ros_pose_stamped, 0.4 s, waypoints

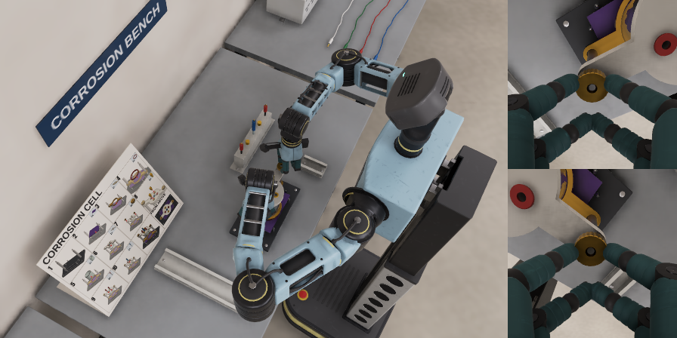R 349 20 1014, -1 0 -100, 68 -73 -1, 19, tips 19 -18 130, 19 16 130, -19 4 126, -19 -5 126. L 331 228 1014, 0 1 -100, -40 -92 -1, 18, tips 19 17 130, 19 -18 131, -19 -5 126, -19 4 126. Base. Camera 49 750 2329, 25 -43 -87, -84 -54 3
right_pose: {position: {x: 0.3487, y: 0.0202, z: 1.0140}, orientation: {x: -0.931, y: -0.366, z: 0.003, w: 0.002}}
right_gripper: {position: 0.0185}
right_thumb: {thumb_x: 0.0188, thumb_y: -0.0184, thumb_z: 0.1304}
right_index: {index_x: 0.0186, index_y: 0.0163, index_z: 0.1304}
right_middle: {middle_x: -0.0186, middle_y: 0.0041, middle_z: 0.1258}
right_ring: {ring_x: -0.0186, ring_y: -0.0052, ring_z: 0.1260}
left_pose: {position: {x: 0.3310, y: 0.2275, z: 1.0136}, orientation: {x: -0.979, y: 0.204, z: 0.001, w: 0.003}}
left_gripper: {position: 0.0184}
left_thumb: {thumb_x: 0.0190, thumb_y: 0.0168, thumb_z: 0.1296}
left_index: {index_x: 0.0186, index_y: -0.0178, index_z: 0.1309}
left_middle: {middle_x: -0.0186, middle_y: -0.0051, middle_z: 0.1259}
left_ring: {ring_x: -0.0186, ring_y: 0.0042, ring_z: 0.1261}
base: {forward: 0.0000, left: 0.0000, turn_left: 0.000}

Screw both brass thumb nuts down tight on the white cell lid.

right_pose: {position: {x: 0.3487, y: 0.0208, z: 1.0144}, orientation: {x: -0.932, y: -0.362, z: 0.002, w: 0.001}}
right_gripper: {position: 0.0040}
right_thumb: {thumb_x: 0.0202, thumb_y: 0.0130, thumb_z: 0.1140}
right_index: {index_x: 0.0116, index_y: -0.0294, index_z: 0.0905}
right_middle: {middle_x: -0.0186, middle_y: -0.0270, middle_z: 0.1006}
right_ring: {ring_x: -0.0186, ring_y: 0.0263, ring_z: 0.1008}
left_pose: {position: {x: 0.3286, y: 0.2299, z: 1.0141}, orientation: {x: -0.969, y: 0.247, z: 0.001, w: 0.003}}
left_gripper: {position: 0.0037}
left_thumb: {thumb_x: 0.0186, thumb_y: -0.0153, thumb_z: 0.1111}
left_index: {index_x: 0.0186, index_y: 0.0288, index_z: 0.0951}
left_middle: {middle_x: -0.0186, middle_y: 0.0259, middle_z: 0.1007}
left_ring: {ring_x: -0.0186, ring_y: -0.0276, ring_z: 0.1001}
base: {forward: -0.0002, left: 0.0001, turn_left: 0.000}
